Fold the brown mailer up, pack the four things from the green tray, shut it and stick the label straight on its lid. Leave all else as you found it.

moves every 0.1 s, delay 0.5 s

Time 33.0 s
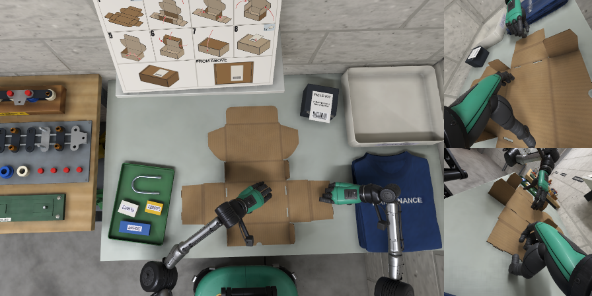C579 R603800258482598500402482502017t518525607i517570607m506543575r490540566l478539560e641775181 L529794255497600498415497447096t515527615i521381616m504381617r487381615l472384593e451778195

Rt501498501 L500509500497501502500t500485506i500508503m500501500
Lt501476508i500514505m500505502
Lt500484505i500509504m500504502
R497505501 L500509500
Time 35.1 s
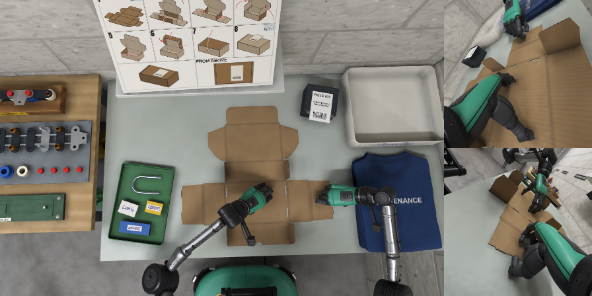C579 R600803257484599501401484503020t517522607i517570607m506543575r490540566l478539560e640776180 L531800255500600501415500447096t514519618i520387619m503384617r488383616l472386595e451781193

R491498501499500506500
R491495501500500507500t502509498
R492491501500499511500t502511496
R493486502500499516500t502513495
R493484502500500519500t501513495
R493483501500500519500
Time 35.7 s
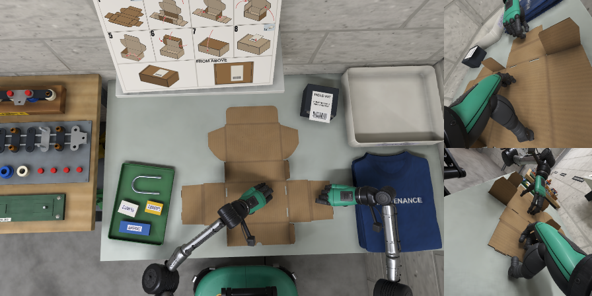C579 R599802257481598500402481503022t517519609i517570607m506543575r490540566l478539560e640777180 L531800255500600501415500447096t515519619i520388619m503384617r488383616l472386595e451782193

R491484501500499519500t501511498
R488486501500499519500t501509499
R486489501500500517500t501506500e494509498
R485490501500500513500t501502501
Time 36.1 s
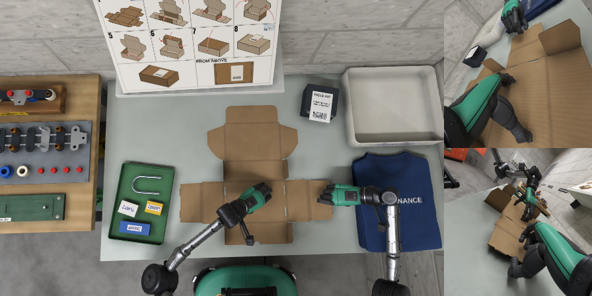C579 R597797257463593501407463502022t517520607i517570607m506543575r490540566l478539560e639778180 L530800256500600501415501447096t511520618i519388619m503384617r488383616l472386595e451782192

R483493501t501499501
R481499501499500500500t501497502
R484503501499500497500t501496503
Rt501494505
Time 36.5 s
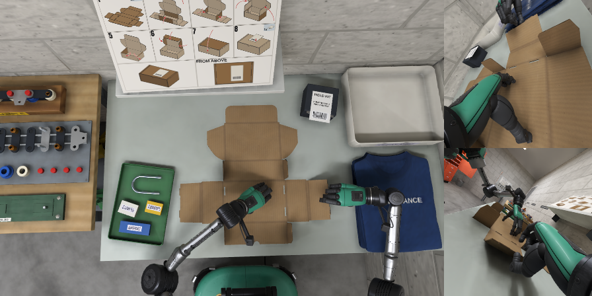C579 R594788257440580502420440502013t517529603i517570607m506543575r490540566l478539560e637781180 L531800256500600501415501447096t511520618i519388619m503383617r488383616l472386595e451782192

Rt501493505
Rt500495503
hold
Rt500498500
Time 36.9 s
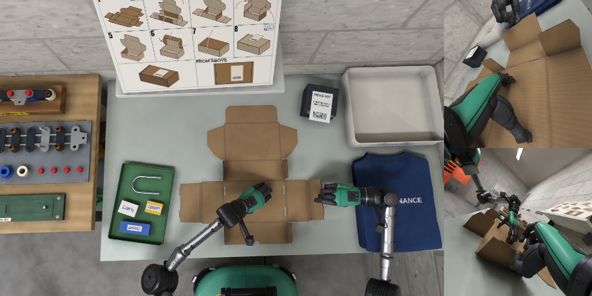C579 R587785257435576502424435502010t517532602i517570607m506543575r490540566l478539560e636783179 L531800256500600501415501447096t511520618i519388619m503383617r488383616l472386595e451782192

R500501503t500500499
R500502504
Rt499502499
Rt499502499
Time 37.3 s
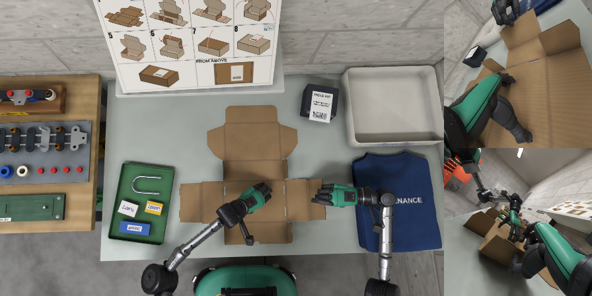C579 R586786257436577502424436502019t518523608i517570607m506543575r490540566l478539560e635784179 L531800256500600501415501447096t511520618i519388619m503383617r488383616l472386595e451782192

hold
Rt499502499
Rt499502499
R502502502500500499500t499501499i500498500
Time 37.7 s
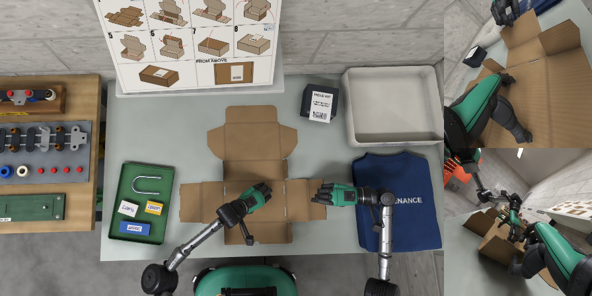C579 R585786257436576502424436502020t518522608i517570607m506543575r490540566l478539560e635784180 L531800256500600501415501447096t511520618i519388619m503383617r488383616l472386595e451782192

R507504502499500496500i501496501
R512506502499500494500i500496501
R514507503500500493500i500495500
R514506503500500492500i500497500
